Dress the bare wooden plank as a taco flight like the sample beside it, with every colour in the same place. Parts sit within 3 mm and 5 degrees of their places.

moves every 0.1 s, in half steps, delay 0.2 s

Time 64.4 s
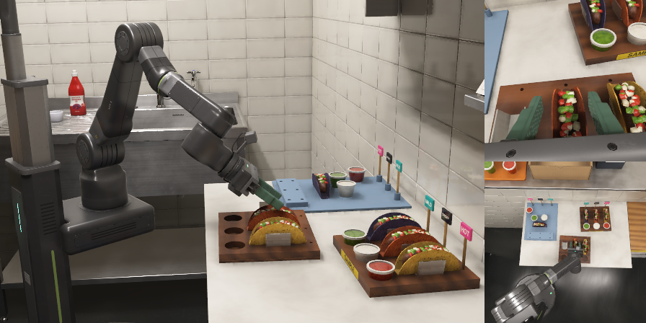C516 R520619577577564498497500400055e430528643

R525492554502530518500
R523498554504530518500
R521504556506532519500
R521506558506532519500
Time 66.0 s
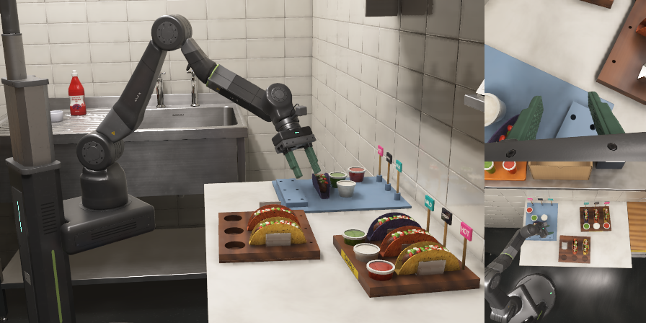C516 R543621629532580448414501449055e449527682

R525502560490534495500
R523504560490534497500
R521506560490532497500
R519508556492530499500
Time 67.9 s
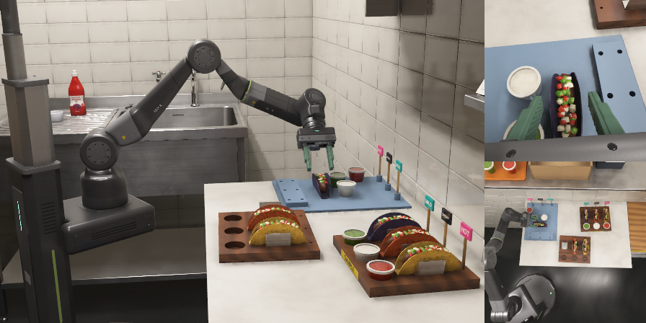C516 R554626655504571430400500494055e469545699

R499516490
R499522486
R497522486500500500497
R497516488
R499510492
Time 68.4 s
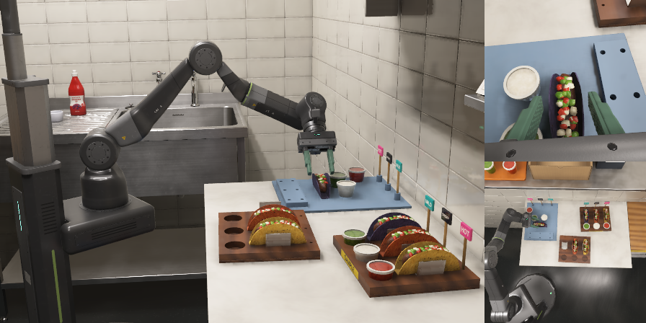C516 R554630653504571430400500494055e470547698

R498504496500500500497
hold
R496498502500500500497
hold
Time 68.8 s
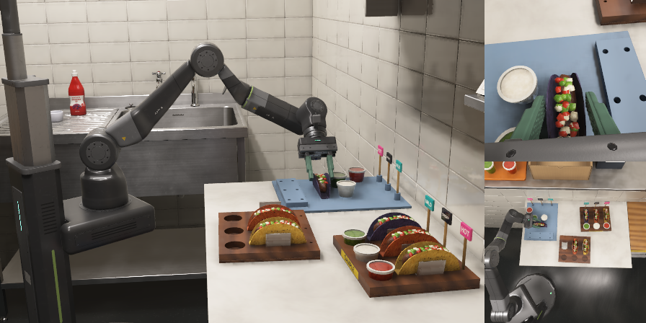C516 R554632651504571430400500494049e471548697

R498498500500500500497
hold
R498498500500500500497
hold
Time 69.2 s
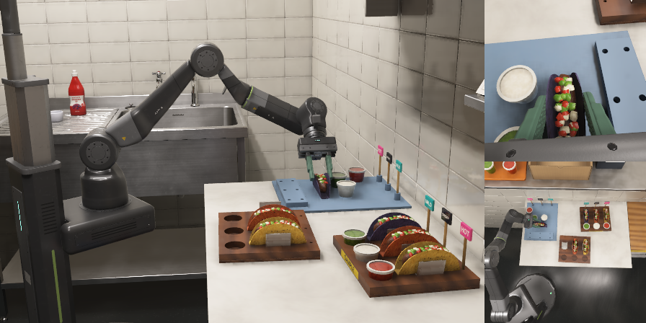C516 R554632651504571430400500494043e471548697

hold
R493482493
R487468485500498500500
R478464470502490498500
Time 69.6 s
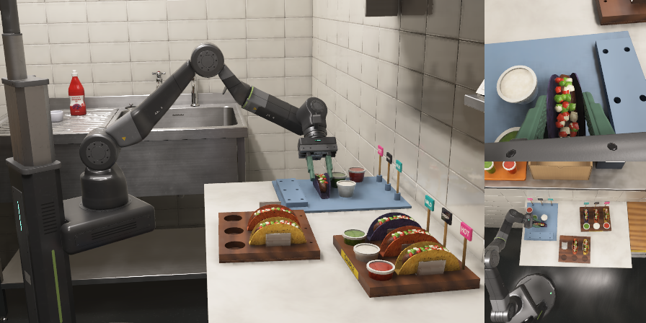C516 R554631651504571430400499494041e470547697

R473468460502480498500
R472472453502472500500
R474478456502466500500
R472480455504462500500
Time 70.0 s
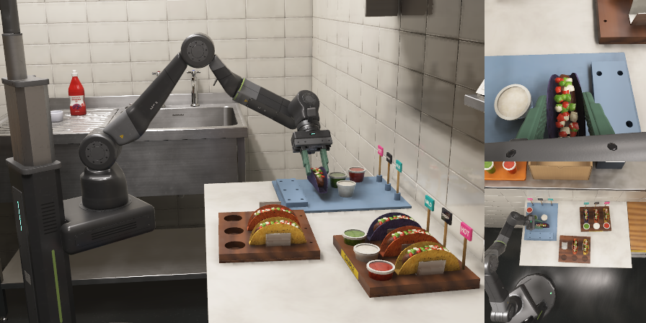C516 R549625643513572432402500481041e462538692

R472482455504462502500
R472484455504464502500
R474486458504464502500
R472486457504462500500
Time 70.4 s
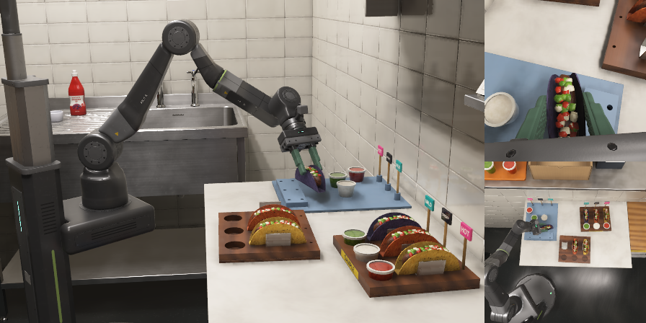C516 R544621633531575441411500454041e451528685

R470486455502462500500
R470484455502464502500
R472486457502464502500
R472486457502464502500
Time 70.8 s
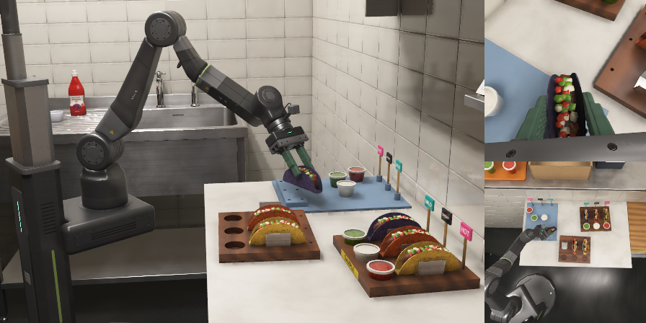C516 R538619623545576453428500431041e441522678

R470486457500464502500
R469486459500464500500
R471488459500464500500
R469490459498462498500
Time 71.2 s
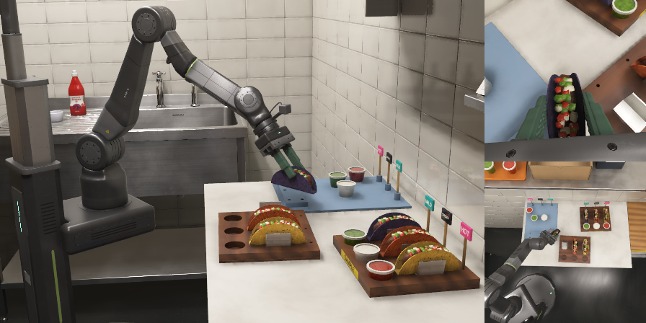C516 R532616613556577468450501414041e434519673

R469492461496462496500
R469496461497462494500
R469502463499462494500
R469508465499464494500
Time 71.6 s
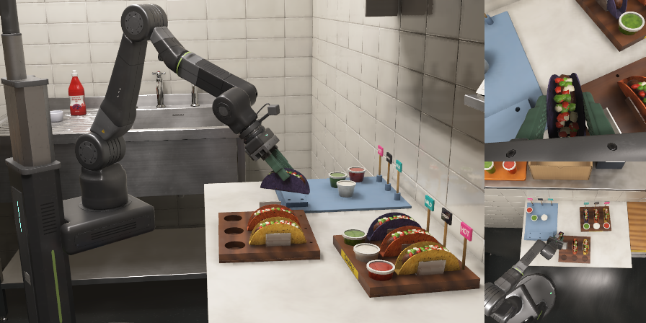C516 R525615604565574484475500403041e429519665

R468516471499466494500
R472526480500474496500
R477534486500484498500
R483532492500492500500
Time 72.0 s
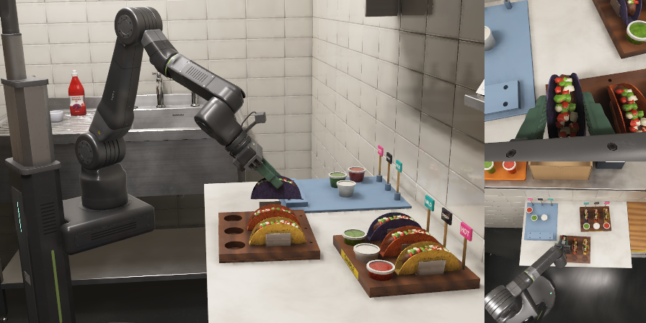C516 R519618597570571500499500400041e428521655

R488524499
R494514501
hold
hold
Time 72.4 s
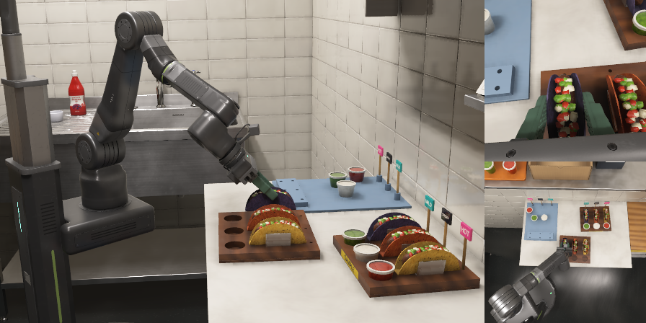C516 R516624596570571502503501400041e429523652

hold
hold
hold
R502498504
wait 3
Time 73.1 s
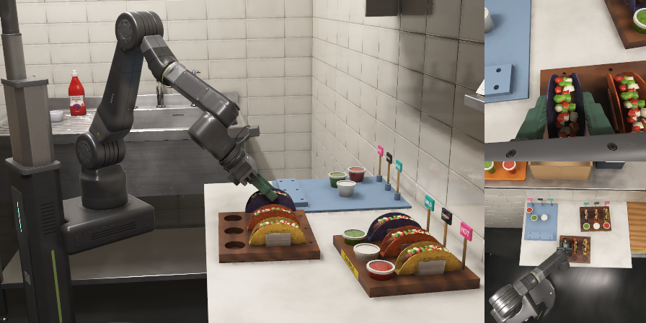C516 R516624596570571502503500400041e429523652

R498506502498498500500
R498514502
R498516500
R498512500
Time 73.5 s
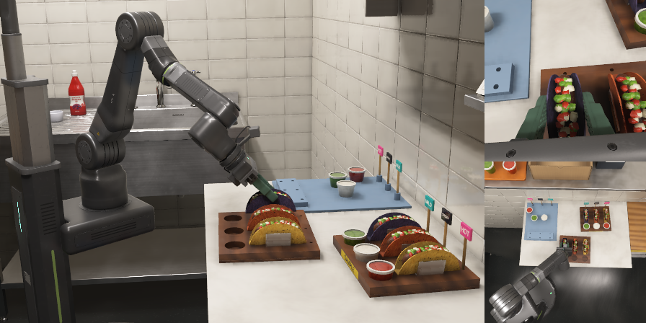C516 R516626596570571502504500400041e429524651

R500506502
hold
hold
hold
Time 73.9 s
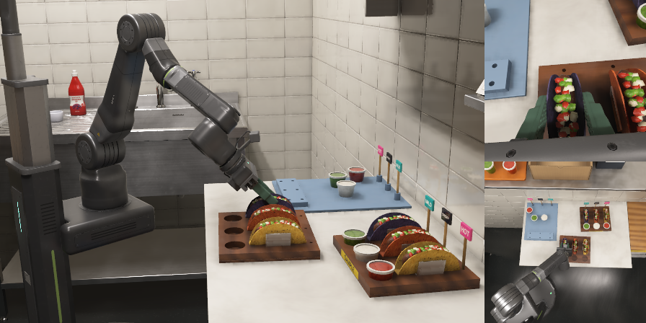C516 R516628596570571502504500400041e430524650

R498498502500500500514
hold
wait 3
R500500502
hold
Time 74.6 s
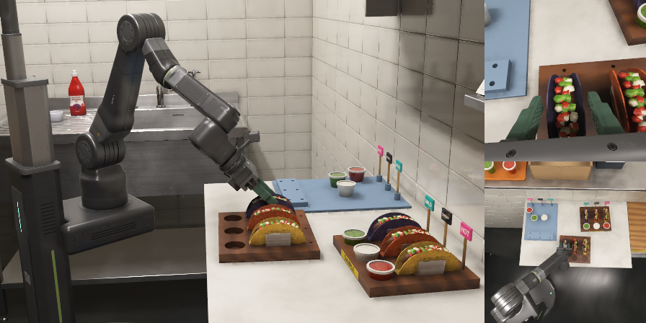C516 R516628596570571502504500400055e430524650

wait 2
R500484500
R506466501
R521452516
R539448535500496498512
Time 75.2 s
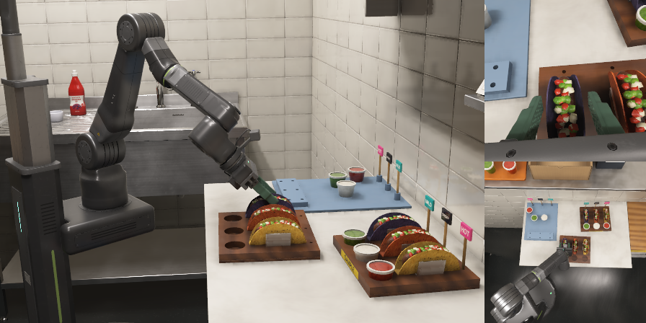C516 R517625596570571502504500400055e429524652

R555464559500494498500
R562486574500494496500
R565500582500492496500
R563508584500492496500
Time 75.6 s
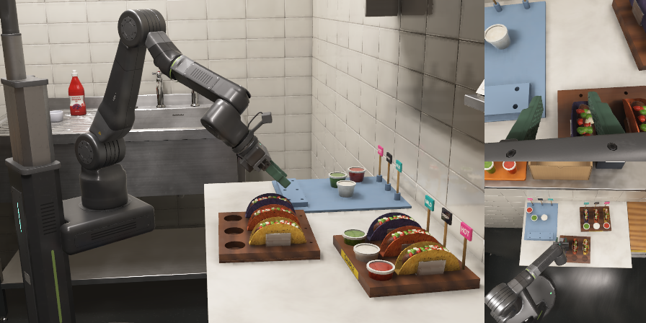C516 R528617607571570505507500400067e431522658

R563512586500492496500
R561514585500492496500
R563514584500492496500
R563512582500492496500
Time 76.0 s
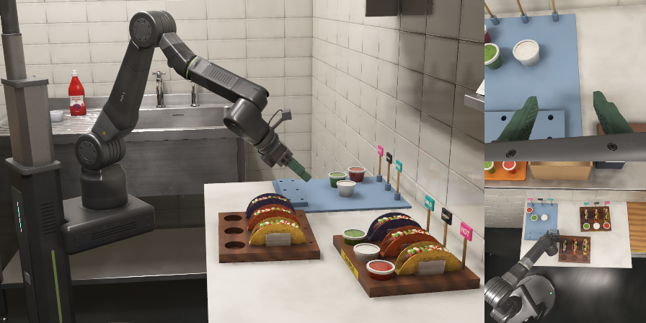C516 R542620626572569510513500401067e438524664

R561512582502492496500
R561512583502492496500
R561512583500492496500
R561512583500492496500
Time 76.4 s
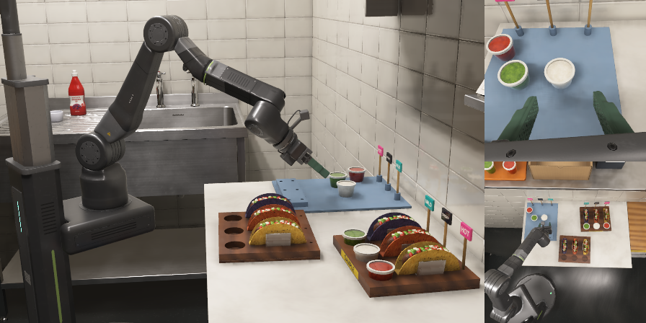C516 R557623644573567515519501402067e447528670

R561512583500494496500
R559512581500492496500
R558510577500492496500
R554508573500494496500
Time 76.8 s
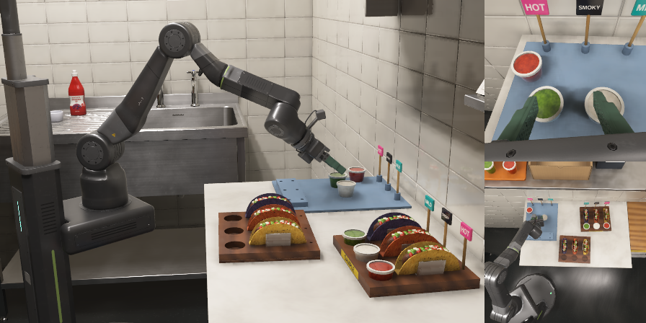C516 R571626662574565519525500403067e456533677

R545508562500494496500
R534506549
R521502532502498498500
R512500521
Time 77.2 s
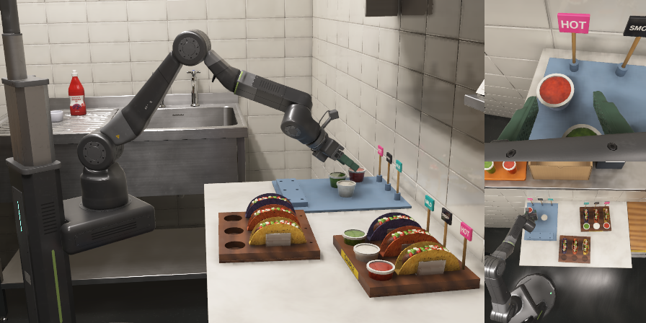C516 R581629676574563522529500404067e462539683

R505498510
hold
hold
hold
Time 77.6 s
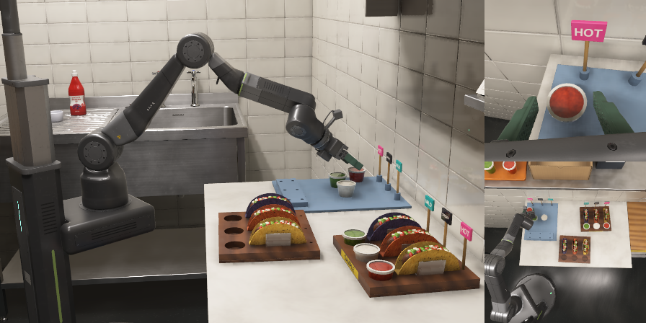C516 R584629678574563523529500404067e464540684

hold
hold
R496498498
R494498497
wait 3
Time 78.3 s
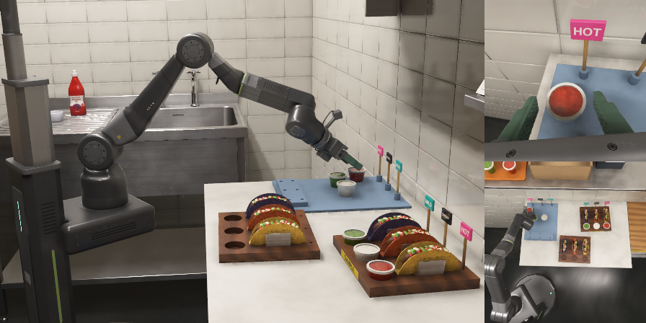C516 R583629678574563523529500404067e464540684

R504506502
R512516505498500500500
R514522505
R512520505500500500497
R508514503500500500496
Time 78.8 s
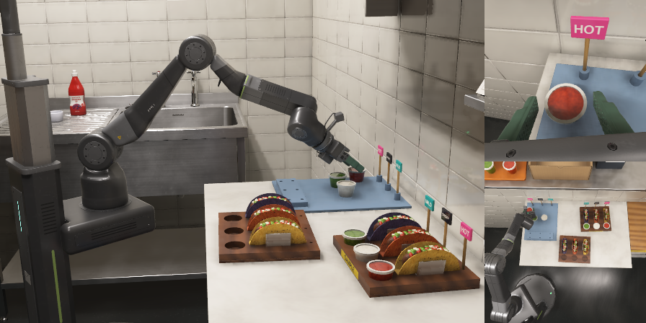C516 R586633679574563522529500404067e466542684

R506508503
R502502502500500498497
hold
R496498500500500500497
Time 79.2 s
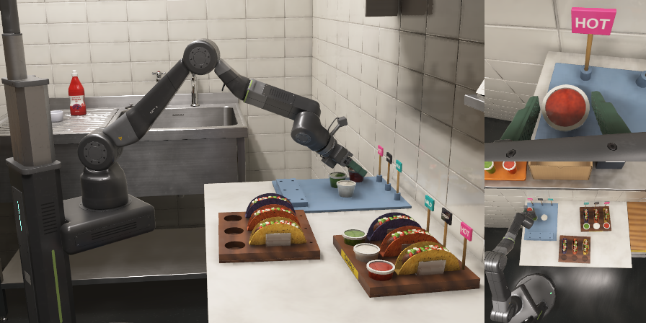C516 R587635679574563523529500404060e468545684

hold
R498498500500500500497
hold
R498498500500500500497
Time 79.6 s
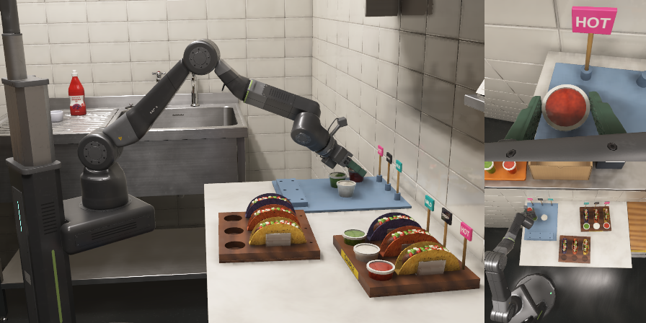C516 R587635679574563523529500404055e468545684

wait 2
R492482497500500500496
R487464493500502500508
R473440482
R461430467500502500500
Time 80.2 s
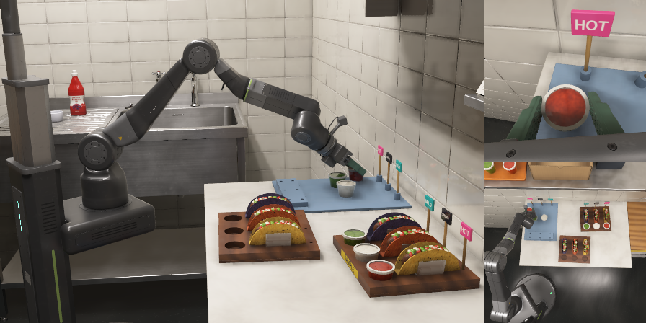C516 R586632679574563522529500404054e466542684

R448434447500504500500
R442448431500504500500
R436464422500504500500
R433478416500504500500
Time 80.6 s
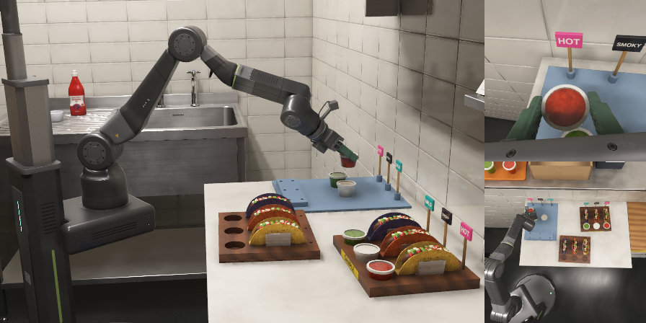C516 R576619668575563520526500404054e456532680

R433488416500506500500
R433490414500506500500
R433492414500504500500
R433492414500504500500
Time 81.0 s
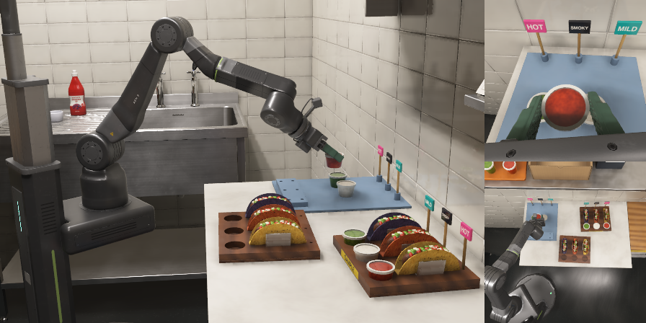C516 R562615649576563517522500403054e446527672

R435492414500504500500
R435490414500506500500
R433492414500506500500
R433492416500506500500
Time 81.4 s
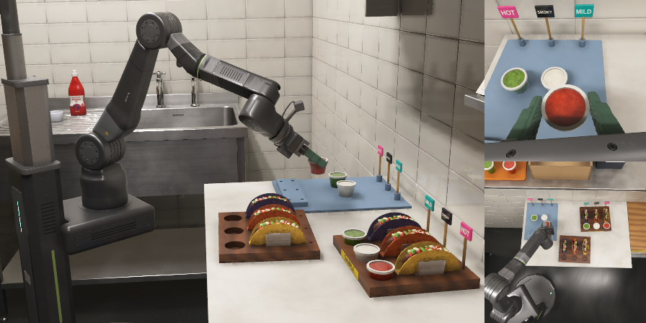C516 R548614629576563515519500402054e438524665

R435494414
R435492414500504500500
R435492414500506500500
R435492416498506500500
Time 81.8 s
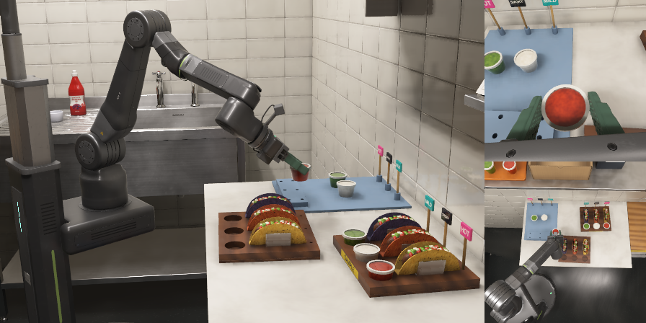C516 R533613610577563512516500401054e431522657

R435492416498506500500
R435492414500506500500
R435492414
R435494416500504500500
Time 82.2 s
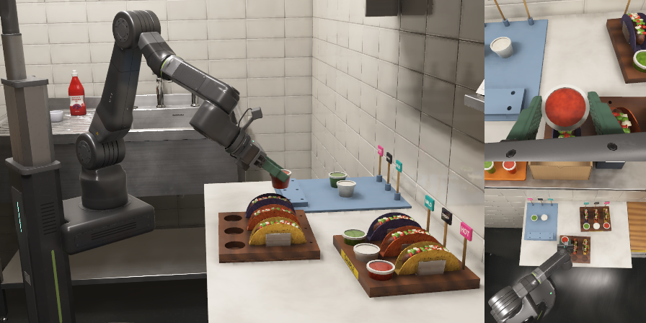C516 R519611591577563509511500401054e426523649

R435496416500506500500
R437498416500506500500
R439512417500506500500
R443528419
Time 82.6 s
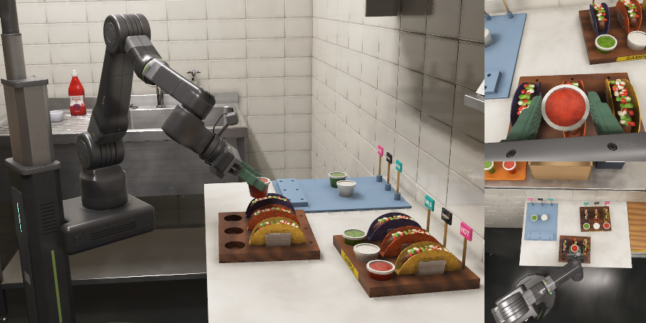C516 R505610572578563506508500400054e421525640

R454548430500504500500
R467564445498506500500
R481566464
R492558479
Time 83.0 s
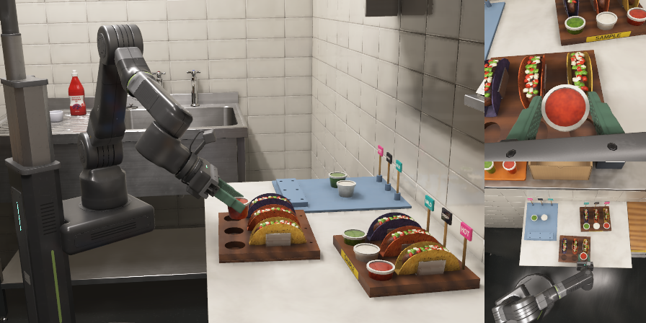C516 R494621556578563504504500400054e419533628

R497542492500502502500
R500526498
R500510502500500500500
hold
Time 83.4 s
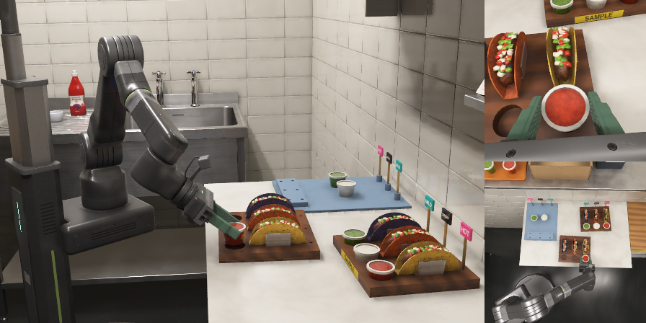C516 R493631552578563502503500400054e421538623

hold
R502498502
R502500502
R502508504
R504518504498500500500
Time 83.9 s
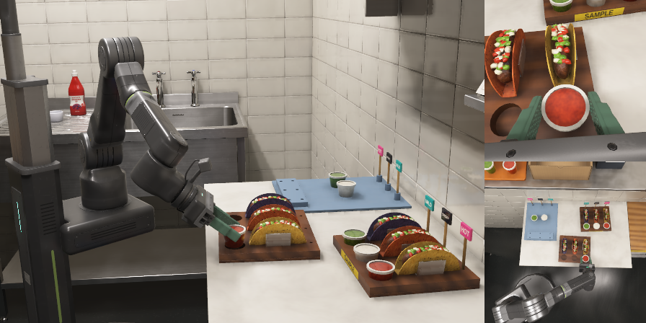C516 R493631552578563503503500400054e421538623

R504520504
R502516504
R500508504
hold
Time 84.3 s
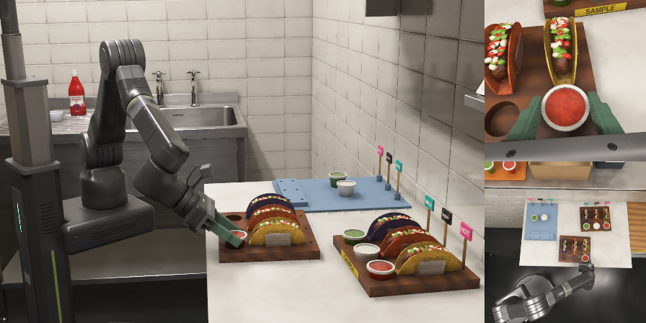C516 R494635553578563502503500400054e422540621

R500500502
hold
hold
hold
R500500502500500500513
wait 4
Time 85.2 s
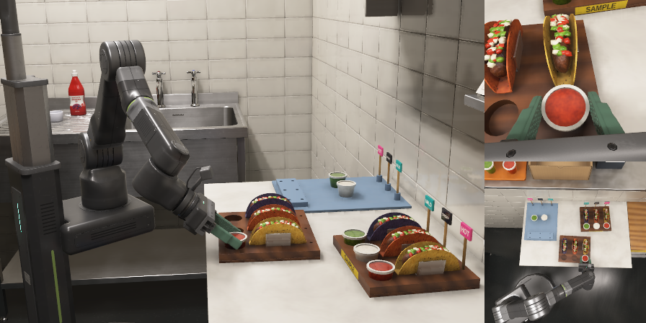C516 R494636553578563502503500400054e422540621

hold
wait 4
R504498504
R503498506
hold
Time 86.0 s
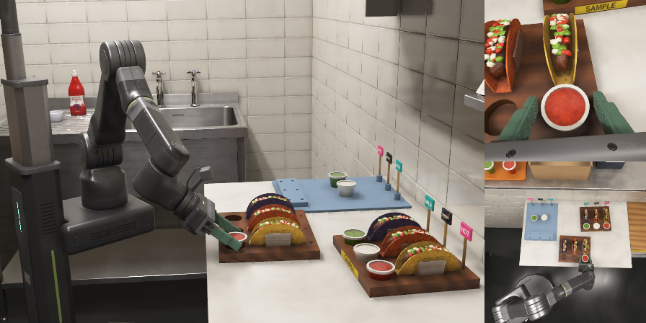C516 R494636553578563502503500400067e422540621

hold
hold
R504482502
R508462505
R517438511
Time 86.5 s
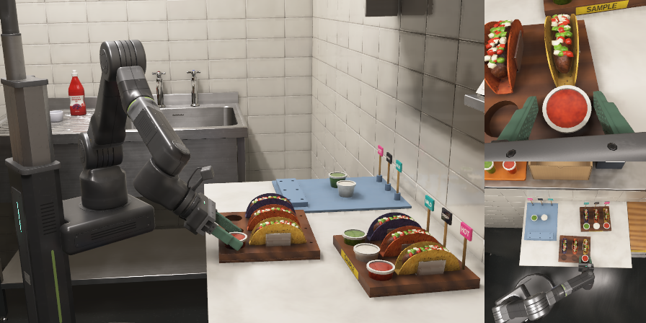C516 R494636553578563503503500400067e422539622

R528424522
R546430544
R559446565500500502500
R566470578
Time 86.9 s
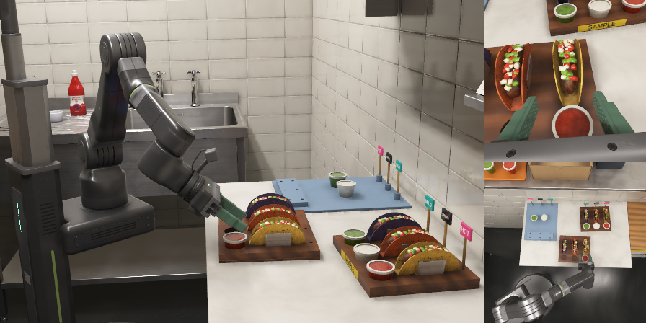C516 R499622556578563502503500400067e422533630

R567490584
R567504586
R567510586
R565514586
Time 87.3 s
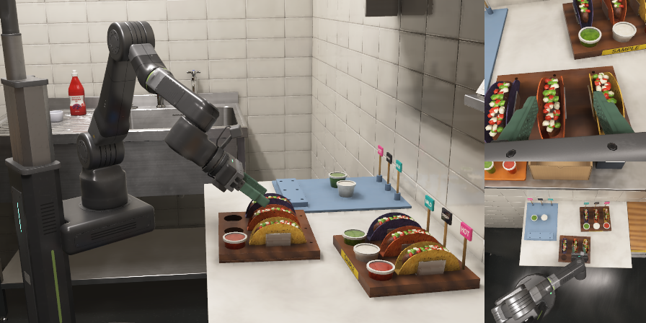C516 R514617573577564502503500400067e427528641

R565514588
R565512588
R565512586
R563514586
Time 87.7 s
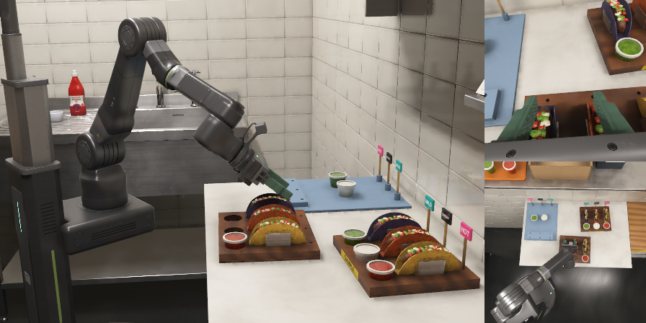C516 R528620592577564502503500400067e434527650

R565514586500500502500
R565512586
R565512586
R563512586
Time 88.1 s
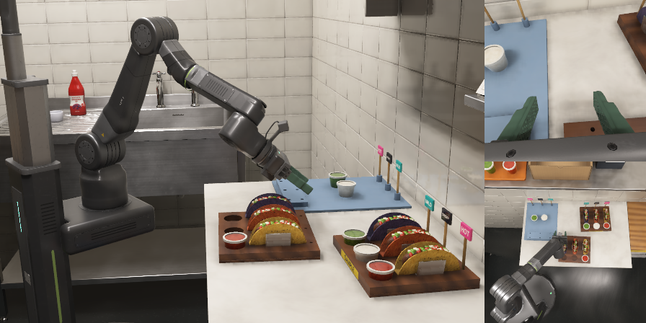C516 R543623611577564502503500400067e441528658

R563512586
R561512582
R558512577
R549510566
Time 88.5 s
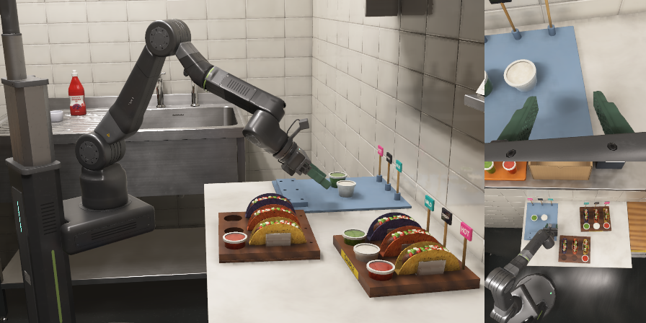C516 R557626629576564502503500400067e450531667

R538506551
R525502534
R514502523
R507500511
